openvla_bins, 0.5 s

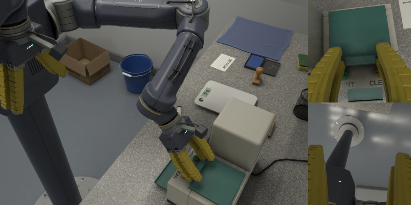R -262 -25 657, 0 72 70, -47 61 -63, 110. L 133 186 817, 54 80 27, -56 58 -60, 58. Camera 836, 0 -72 -70

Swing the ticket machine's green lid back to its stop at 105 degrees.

128 128 128 128 128 128 255 135 107 102 128 128 128 116
